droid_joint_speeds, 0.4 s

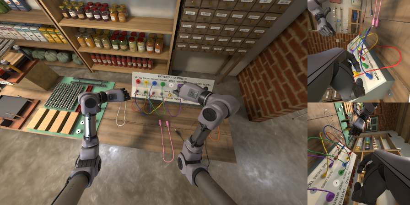R joints 21 -9 134 26 -99 -75, 532 -158 1077, 74 -5 -67, 19 97 14, 12, tips 15 28 108, 23 66 109, 5 44 74, -11 40 66, -27 37 60. L joints 19 15 109 64 -82 -96, 577 186 961, 71 -23 -67, 19 97 -13, 6, tips 15 -31 109, 22 -62 109, 5 -44 75, -11 -40 66, -27 -37 60. Torso joints 444. Base. Head 0 63. Camera 223 0 1538, 45 0 -89, 0 -100 0

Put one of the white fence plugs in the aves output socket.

[-0.02, -0.01, 0.02, -0.01, -0.01, 0.00, 0.87, 0.000, 0.000, 0.000, 0.000, 0.000, 0.000, 0.000, 0.000, 0.000, 0.000, 0.000, 0.000, 0.000, 0.000, 0.000, -0.03, 0.01, 0.03, 0.01, 0.00, 0.01, 0.93, 0.000, 0.000, 0.000, 0.000, 0.000, 0.000, 0.000, 0.000, 0.000, 0.000, 0.000, 0.000, 0.000, 0.000, 0.000, 0.000, -0.040, 0.008, 0.010, 0.00, 0.00]
